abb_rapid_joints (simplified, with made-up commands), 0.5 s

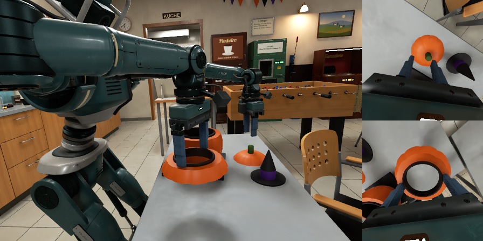R joints 103 62 -102 121 -85 86 -95, 387 -251 161, 1 1 -100, -46 -89 -1, 99. L joints 92 8 -103 51 -81 81 -123, 595 73 105, 0 0 -100, 27 -96 0, 43. Torso joints 359. Base. Camera 410 -699 350, -10 97 -24, 99 9 -6
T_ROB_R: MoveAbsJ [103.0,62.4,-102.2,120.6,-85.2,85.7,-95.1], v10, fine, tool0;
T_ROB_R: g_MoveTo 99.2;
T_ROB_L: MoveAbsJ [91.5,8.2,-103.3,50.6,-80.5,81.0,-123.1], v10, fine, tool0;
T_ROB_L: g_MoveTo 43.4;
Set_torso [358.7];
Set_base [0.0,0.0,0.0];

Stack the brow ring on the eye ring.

T_ROB_R: MoveAbsJ [103.2,42.2,-97.2,113.8,-80.2,87.1,-87.6], v300, fine, tool0;
T_ROB_R: g_MoveTo 88.7;
T_ROB_L: MoveAbsJ [91.3,8.3,-103.4,50.6,-80.6,80.8,-123.1], v10, fine, tool0;
Set_torso [360.8];
Set_base [-0.1,0.0,0.0];
